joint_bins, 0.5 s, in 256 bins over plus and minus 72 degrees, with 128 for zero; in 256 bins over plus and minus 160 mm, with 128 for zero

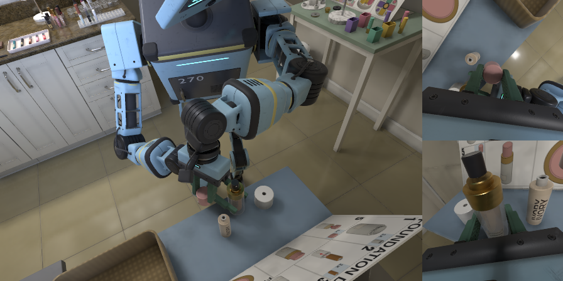R joints 61 15 -42 107 -150 43 2, 579 42 45, 63 72 -29, 75 -66 0, 46. L joints 125 4 -79 68 -97 90 23, 603 -43 156, 18 -14 -97, -65 -76 -1, 35. Torso joints 337. Base. Camera 943 1 708, -68 -1 -74, 10 99 -11

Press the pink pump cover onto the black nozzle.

128 128 128 128 128 128 128 83 130 157 133 170 133 137 156 0 128 128 128 128
